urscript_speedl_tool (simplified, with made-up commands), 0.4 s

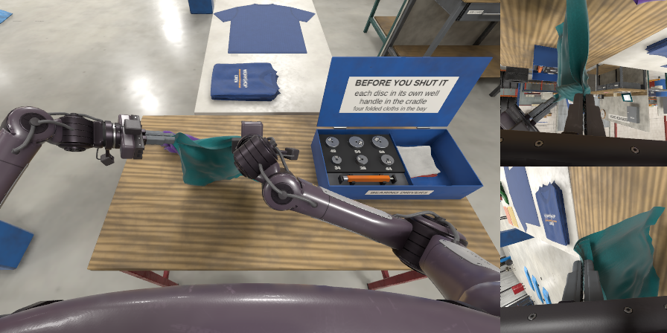R -4 481 412, -7 64 77, -3 77 -64, 2. L -222 484 416, 82 47 34, -35 -6 94, 2. Base. Head 0 56. Camera 749, 0 83 55, 100 0 0

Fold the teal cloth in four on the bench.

right: speedl(in_tool([0.000, 0.000, 0.000, 0.00, 0.00, 0.00]), a=5)
right: rq_move(247)
left: speedl(in_tool([0.000, 0.000, 0.000, 0.00, 0.00, 0.00]), a=5)
left: rq_move(251)
set_base([0.000, 0.000, 0.000])
set_head([0.00, 0.00])
